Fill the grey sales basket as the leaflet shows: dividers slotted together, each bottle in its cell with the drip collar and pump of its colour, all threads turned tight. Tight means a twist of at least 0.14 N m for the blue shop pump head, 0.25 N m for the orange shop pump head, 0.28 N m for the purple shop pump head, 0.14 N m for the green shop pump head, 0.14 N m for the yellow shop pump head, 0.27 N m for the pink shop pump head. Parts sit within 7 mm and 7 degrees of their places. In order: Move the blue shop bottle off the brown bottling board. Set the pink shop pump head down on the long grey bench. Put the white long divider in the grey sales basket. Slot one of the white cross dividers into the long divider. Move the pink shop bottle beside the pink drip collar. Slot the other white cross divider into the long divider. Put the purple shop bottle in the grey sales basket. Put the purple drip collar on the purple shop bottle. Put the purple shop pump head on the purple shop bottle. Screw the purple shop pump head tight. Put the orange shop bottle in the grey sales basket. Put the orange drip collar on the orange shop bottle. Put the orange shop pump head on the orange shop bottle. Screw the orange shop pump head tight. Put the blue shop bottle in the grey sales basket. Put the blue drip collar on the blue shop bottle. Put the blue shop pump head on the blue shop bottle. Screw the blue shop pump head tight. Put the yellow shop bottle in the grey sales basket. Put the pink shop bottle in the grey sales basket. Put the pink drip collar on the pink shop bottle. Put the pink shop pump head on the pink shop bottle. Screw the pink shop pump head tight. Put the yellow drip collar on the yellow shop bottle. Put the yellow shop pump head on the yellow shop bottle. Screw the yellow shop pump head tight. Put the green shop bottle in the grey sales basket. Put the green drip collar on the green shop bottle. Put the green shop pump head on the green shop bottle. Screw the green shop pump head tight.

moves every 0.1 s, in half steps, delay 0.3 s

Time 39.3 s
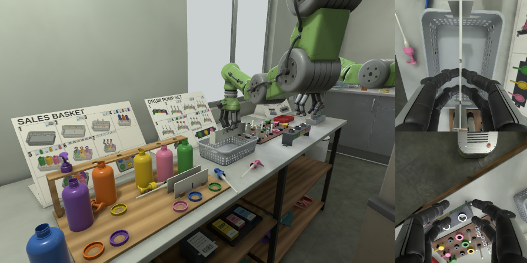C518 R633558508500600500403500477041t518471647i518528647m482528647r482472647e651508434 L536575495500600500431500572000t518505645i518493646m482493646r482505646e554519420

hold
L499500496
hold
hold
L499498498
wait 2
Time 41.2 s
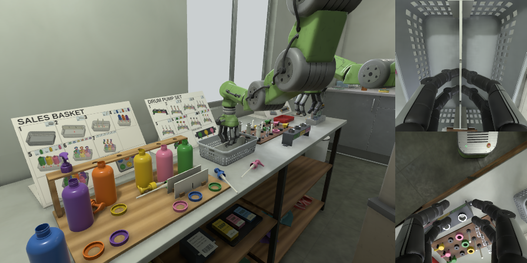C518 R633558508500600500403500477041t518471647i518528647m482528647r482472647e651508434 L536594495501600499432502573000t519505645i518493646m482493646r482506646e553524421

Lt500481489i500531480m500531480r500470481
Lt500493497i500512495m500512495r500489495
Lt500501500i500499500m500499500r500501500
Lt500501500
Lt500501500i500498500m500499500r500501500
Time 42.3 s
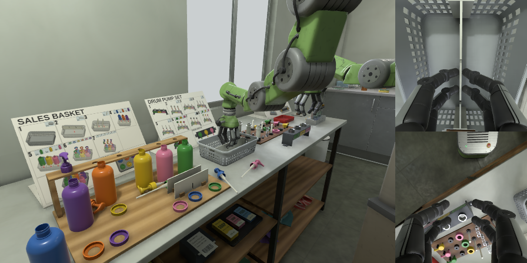C518 R633558508500600500403500477041t518471647i518528647m482528647r482472647e651508434 L536595495501600499432501573009t519512646i518487646m482487646r482512646e553525421

L499476498
L500452500500498500500
L495430510500482500500
L487418524500466500500
L481412535500452500500
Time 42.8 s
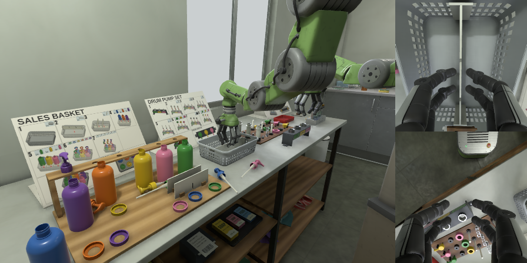C518 R633558508500600500403500477041t518471647i518528647m482528647r482472647e651508434 L536590496501600499432501573017t519516647i518484647m482483647r482517647e553523421

L475410537498444501500
L465414527498440501500
L454424513500438500500
L440446488500436500500
L429466468498436501500
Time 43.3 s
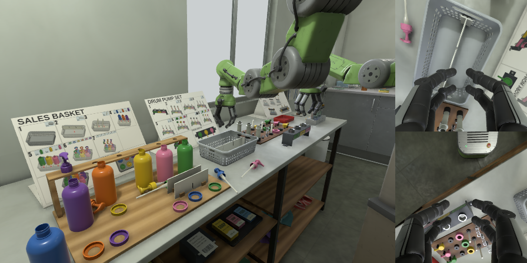C518 R633558508500600500403500477041t518471647i518528647m482528647r482472647e651508434 L530566504501600499406501535017t519516647i518484647m482483647r482517647e549513430

L422484454498440501500
L418494443500442500500
L419498436500440500500
L424498430498440501500
L428500424499442503500
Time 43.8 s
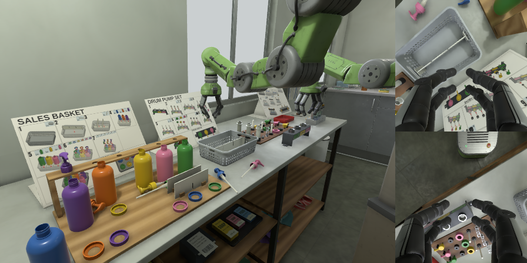C518 R633558508500600500403500477041t518471647i518528647m482528647r482472647e651508434 L510558495501600500403501477017t519516647i518484647m482483647r482517647e541512427

L437500419499444503500
L445498413498444501500
L452498409498442501500
L461500404498442501500
L470500400498442501500
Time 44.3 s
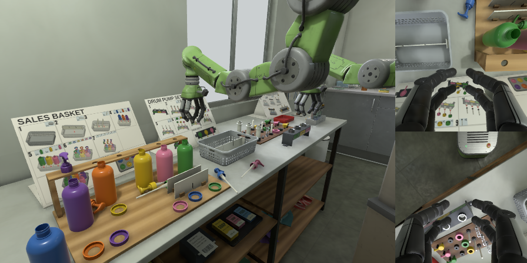C518 R633558508500600500403500477041t518471647i518528647m482528647r482472647e651508434 L491558475501600500430501428017t519516647i518484647m482483647r482517647e535516415

L484500397498442501500
L494500396498442501500
L505504396499440498500
L512510398499438498500
L519528406497440499500
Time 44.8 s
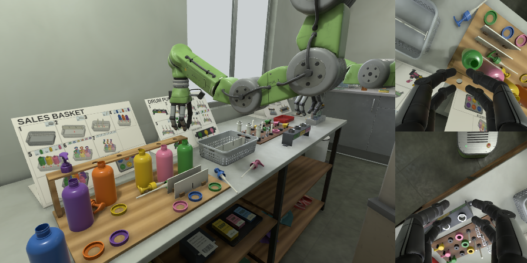C518 R633558508500600500403500477041t518471647i518528647m482528647r482472647e651508434 L483558447500600501479500402017t519516647i518484647m482483647r482516647e538522399

L524546415497438499500
L528564426498438501500
L531574440498442501500
L533578450497446499500
L529572457497450499500
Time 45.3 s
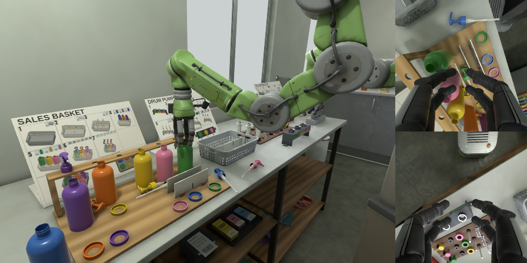C518 R633558508500600500403500477041t518471647i518528647m482528647r482472647e651508434 L488568423500600501538501407017t519516647i518484647m482483647r482516647e550533385

L520554472500468500500
L510534486500486500500
L507518495
hold
hold
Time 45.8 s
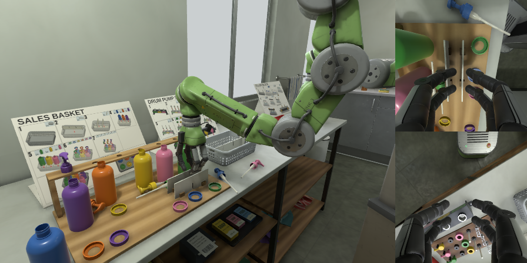C518 R633558508500600500403500477041t518471647i518528647m482528647r482472647e651508434 L494584414500600501568500426017t519516647i518484647m482483647r482516647e559542379

hold
L499516496
L498532494
L501532496
L501524497
L502512499
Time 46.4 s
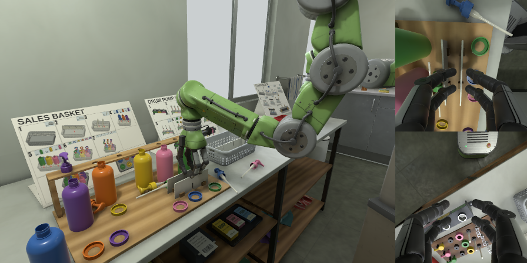C518 R633558508500600500403500477041t518471647i518528647m482528647r482472647e651508434 L494588413500600500568500427017t519516647i518484647m482483647r482516647e560543379

hold
L501498497501500502500
L501498497
hold
hold
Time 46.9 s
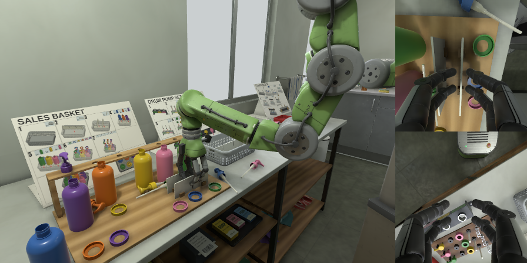C518 R633558508500600500403500477041t518471647i518528647m482528647r482472647e651508434 L494593413500600500568500427017t519516647i518484647m482483647r482516647e561544378

hold
Lt500495500i500505500m500506500r500494500
hold
Lt500495500i500505500m500506500r500494500
Lt500495500i500505500m500506500r500494500
Lt500495500i500505500m500506500r500494500
Lt500495500i500505500m500506500r500494500
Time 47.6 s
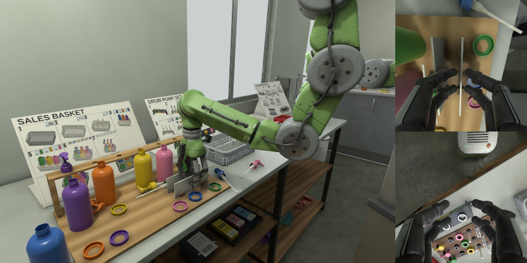C518 R633558508500600500403500477041t518471647i518528647m482528647r482472647e651508434 L494593413500600500568500427009t519512647i518487647m482488647r482512647e561544378

L502486499t500498500i500506500m500502499r500498499
L502464499t500490494i500515492m500517491r500484491
L501444497t500479488i500530481m500532480r500469480
L501432497t500471481i500539470m500541470r500460470
L489426506500506500500i500537472m500539471
